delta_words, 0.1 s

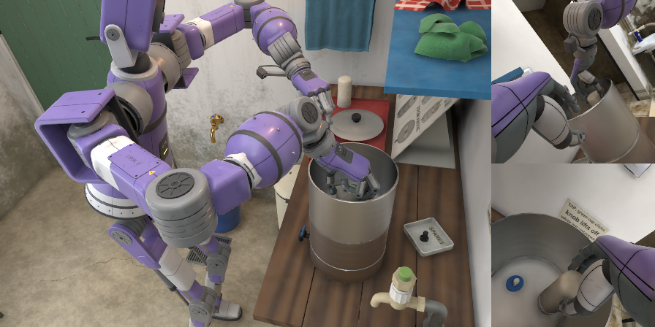R 147 642 601, 0 100 0, 94 0 -33, 49, tips 15 15 124, 24 78 126, 7 80 125, -10 40 66. L 107 586 778, 20 86 -47, -34 51 79, 29, tips 15 -25 124, 24 -69 125, 6 -69 125, -10 -40 66. Base. Camera 921, -8 66 75, 99 12 0

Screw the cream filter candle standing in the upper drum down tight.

R left 1 down 1 near 1 ccw 11 open 3t500499500i500500500m500500500r500500500 L left 1 near 1 open 1t500500500i500500500m500500500r500500500 B500500500
